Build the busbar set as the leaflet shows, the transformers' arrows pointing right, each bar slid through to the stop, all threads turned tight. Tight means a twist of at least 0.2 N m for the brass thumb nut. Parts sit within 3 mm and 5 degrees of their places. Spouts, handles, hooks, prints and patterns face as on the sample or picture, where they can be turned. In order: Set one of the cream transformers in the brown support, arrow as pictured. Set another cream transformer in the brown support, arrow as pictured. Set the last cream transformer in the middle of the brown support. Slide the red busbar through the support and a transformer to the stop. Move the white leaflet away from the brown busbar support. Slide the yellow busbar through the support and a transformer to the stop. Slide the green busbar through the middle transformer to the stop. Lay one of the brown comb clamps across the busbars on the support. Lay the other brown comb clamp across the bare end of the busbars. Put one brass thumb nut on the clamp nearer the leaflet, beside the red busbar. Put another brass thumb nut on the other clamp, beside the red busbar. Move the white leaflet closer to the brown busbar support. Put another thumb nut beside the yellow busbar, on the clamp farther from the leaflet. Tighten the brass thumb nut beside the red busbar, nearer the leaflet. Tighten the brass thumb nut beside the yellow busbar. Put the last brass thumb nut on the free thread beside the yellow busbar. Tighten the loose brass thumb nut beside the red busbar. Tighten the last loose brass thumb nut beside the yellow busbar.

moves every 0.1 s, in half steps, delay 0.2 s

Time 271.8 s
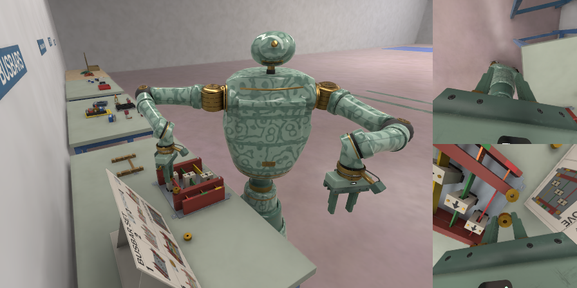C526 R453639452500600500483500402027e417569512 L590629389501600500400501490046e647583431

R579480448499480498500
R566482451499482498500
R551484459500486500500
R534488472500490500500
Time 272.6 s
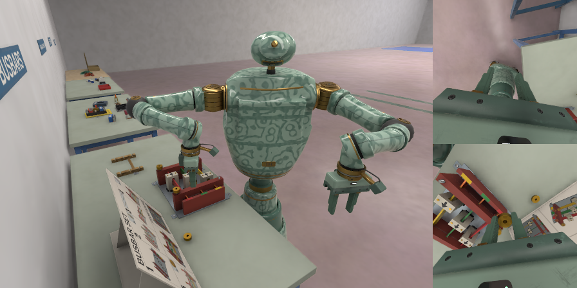C526 R475633436500600500503500400027e420571481 L590629389501600500400501490046e647583431

hold
hold
R498500501
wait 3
B500500498
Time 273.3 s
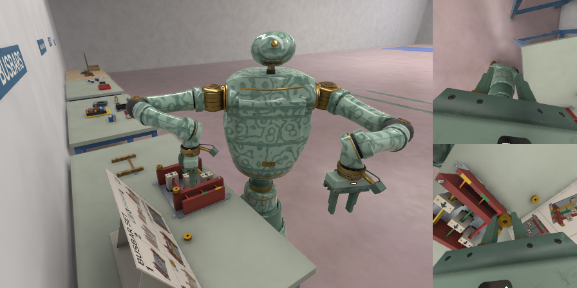C526 R475633436500600500503500400027e420571481 L590629389501600500400501490046e647583431

B499500492
B497500482
B495500473
B494500465
B493500456
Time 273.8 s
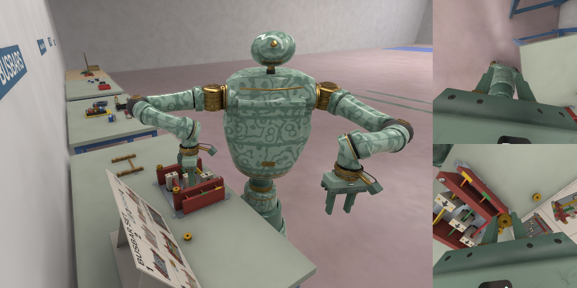C526 R472633439500600500499500400027e418571489 L585629388501600500400501494046e643583428

B492500449
B491500442
B490500436
B489500431
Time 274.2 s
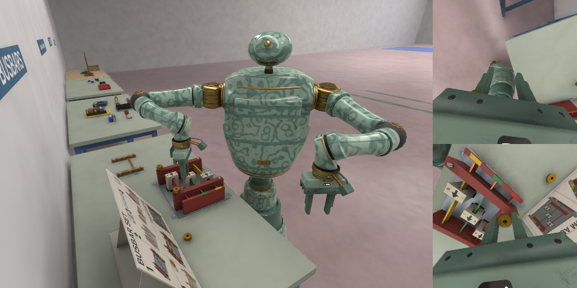C526 R462633455500600500485500401027e416571514 L567629389501600500400501508046e629583419

B488500427
B488501424
B488501421
B487500420
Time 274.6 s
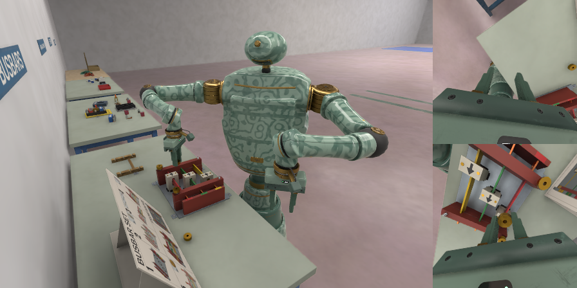C526 R452633482500600500463500407027e420571551 L539629395501600500404501530046e606583410

B487500421
B488500421
B488501424
B488501428
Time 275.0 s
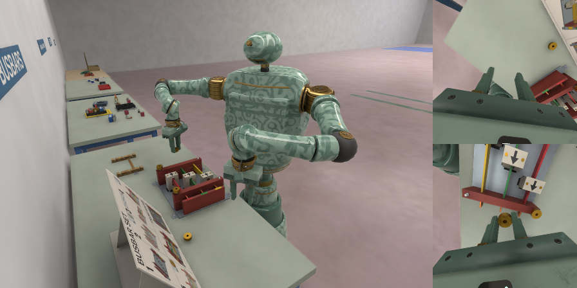C526 R448633514500600500442500419027e433571589 L511629408501600500415501552046e579583407

B489500431
B490500437
B491500443
B492500450
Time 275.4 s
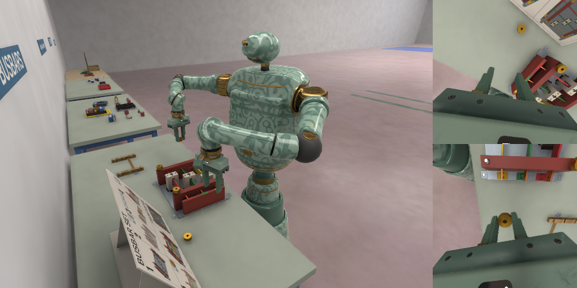C526 R451633543500600500425500433027e452571618 L489629425501600500428501570046e556583409

B494500457
B495500465
B496500475
B497500484
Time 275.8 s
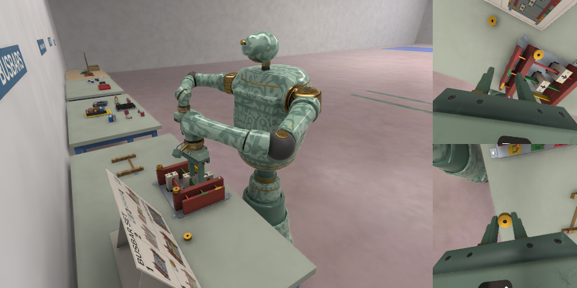C526 R456633561500600500416500445027e467571634 L477629439500600499439501579046e542583413

B499500493
hold
hold
hold
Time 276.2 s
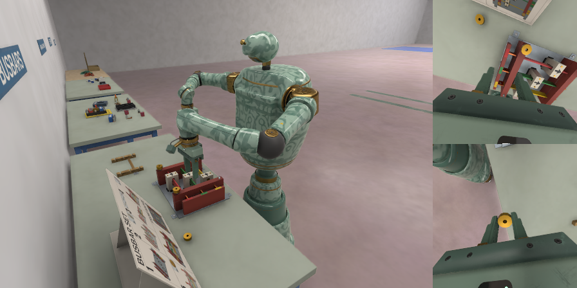C526 R458633566500600500414500449027e471571637 L474629444500600499443501582046e539583414

hold
R504500493500498500500 L496504501500498500500
R507502480500494500500 L488510503500494500500
R512504461500490500500 L476520504500490500500
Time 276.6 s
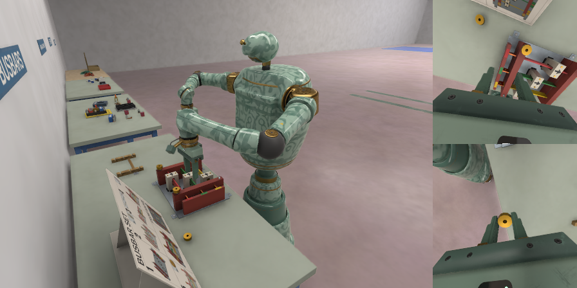C526 R458633566500600500414500449027e470572636 L474629443500600499442501582046e538583414

R518506443500486500500 L466528505500486500500e475502521
R525508425500480500500 L456536506500482500500
R530512411498478501500 L448540508499478502500
R531514407498476501500 L453540509499480502500
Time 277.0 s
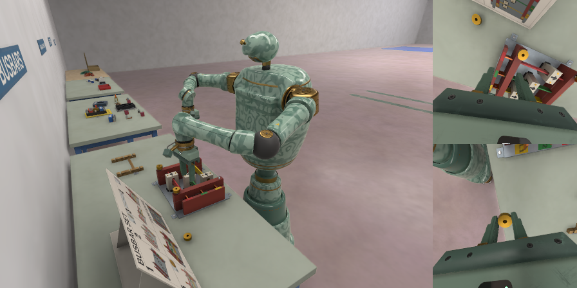C526 R461635556500600501419501441027e461573625 L467634444501600500435501576046e533584419

R532514404498474501500 L463532508501484502500e472504528
R532518404498476501500 L474522505501488502500
R532522411500476500500 L484510502498484501500
R527524424500480500500 L494504502498450501500
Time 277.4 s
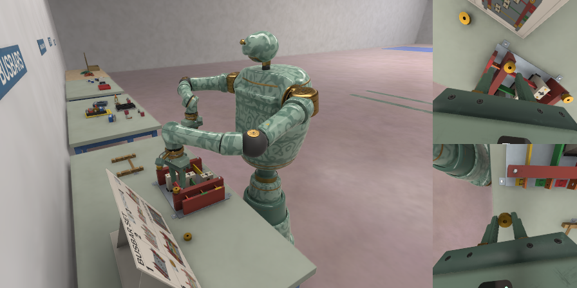C526 R468638535500600500432500427027e451577602 L458643446501600500425501566046e527586426

R520524443498484501500 L499500502501412502500e501504502
R511522464498488501500 L500498500501396502500e501496498
R506518484498486501500 L502498499500392500500
R503510495500452500500 L502500501500392500500e499498498
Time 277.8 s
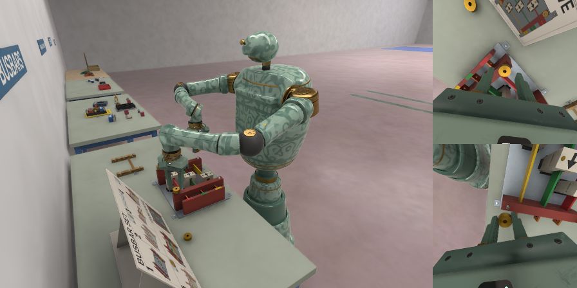C526 R472644519500600501443500418027e449581586 L456644446500600499403500525046e526587427

R500502500500414500500 L501500502500392500500
R501498502500396500500 L500498500500390500500e501502502
R501498502500394500500 L502498501500390500500e500500500
R500498500500394500500 L502498501500392500500
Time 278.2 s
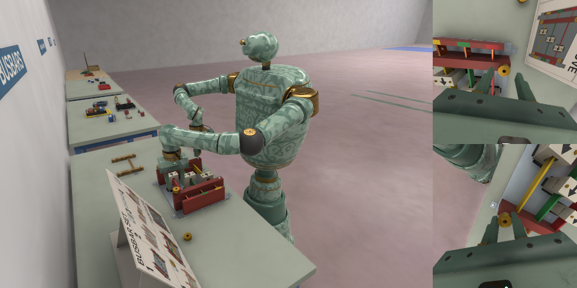C526 R473646518499600500486500401027e448577585 L456644446500600499416500445046e526587427

R500498500500394500500 L500500500500400500500
R500498500500394500500 L500500500500438500500
R502498501502402499500
R502498501502440499500 L502498499500498500500
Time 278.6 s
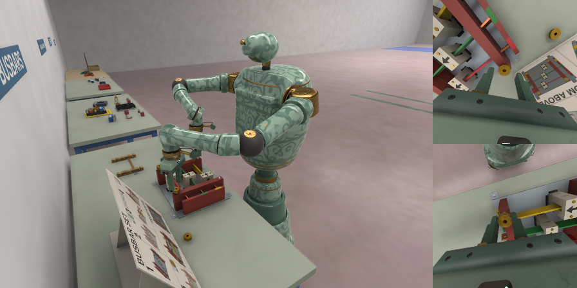C526 R473646518500600500563500422027e448570583 L456644446501600499478499403046e526589428

R500498500500480500500
hold
hold
hold
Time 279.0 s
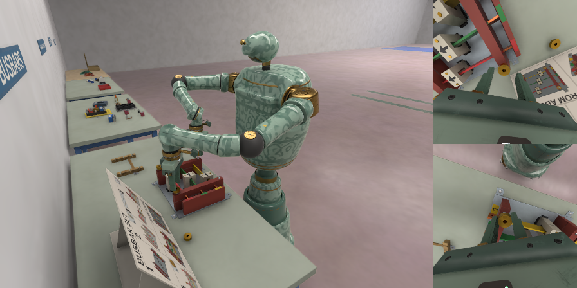C526 R473646518500600500587500451027e448568582 L456644446501600499481499402046e526589428

hold
hold
L502498501
hold
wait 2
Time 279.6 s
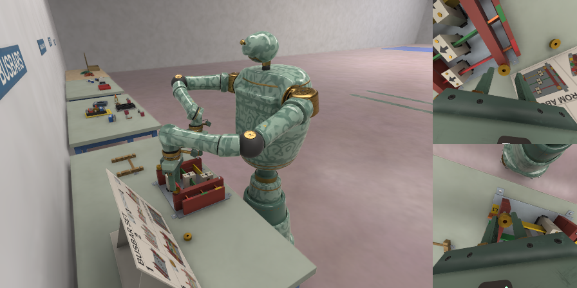C526 R473646518500600500587500450027e448568582 L456643446501600499481499402046e526589428

R501506502 L501506502
R501512504 L501516504
R501514502 L501522504
R500512500 L501526502501500502500
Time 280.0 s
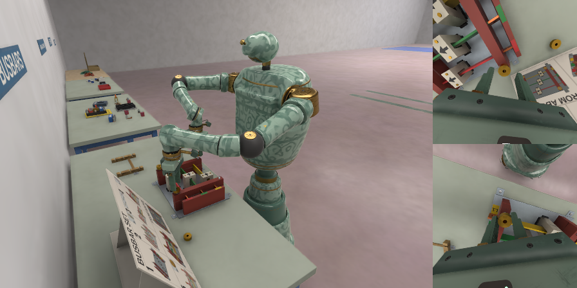C526 R473647519500600500587500450027e448569582 L456645447501600499481499402046e526590428

R502512499 L501522502
R502510501 L502516499
L502508499
hold
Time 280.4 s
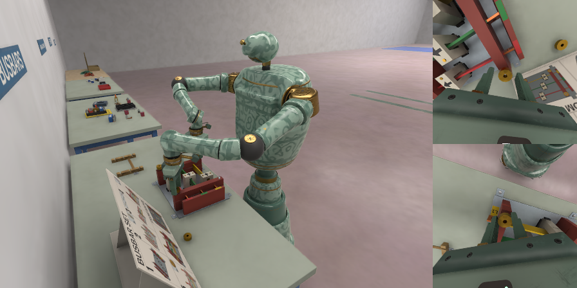C526 R473649519500600500587500450027e448570582 L457650447500600500481500402046e527593429

L500500500
L500500500500500500475
hold
hold
